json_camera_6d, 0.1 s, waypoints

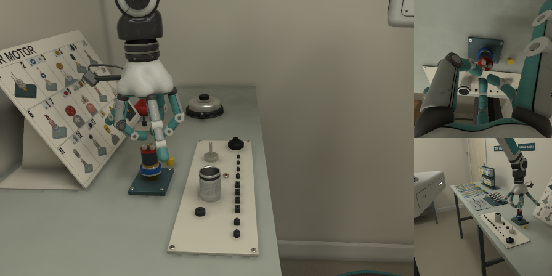R -107 -1 675, 3 92 39, 80 -26 54, 14, tips 0 -15 133, 111 -36 131, 9 12 133, -9 12 133, -111 -36 131. Camera 1212, -3 -92 -39
{"arm": {"position": [-0.107, -0.001, 0.675], "rotation": [-0.595, -0.295, 0.748, 0.803, -0.256, 0.539], "gripper": 0.014, "thumb": [0.000, -0.015, 0.133], "index": [0.111, -0.036, 0.131], "middle": [0.009, 0.012, 0.133], "ring": [-0.009, 0.012, 0.133], "little": [-0.111, -0.036, 0.131]}}

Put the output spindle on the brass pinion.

{"arm": {"position": [-0.106, 0.000, 0.675], "rotation": [-0.595, -0.295, 0.747, 0.803, -0.256, 0.539], "gripper": 0.146, "thumb": [0.000, -0.089, 0.148], "index": [0.086, -0.028, 0.146], "middle": [0.051, 0.071, 0.147], "ring": [-0.052, 0.071, 0.148], "little": [-0.086, -0.028, 0.147]}}
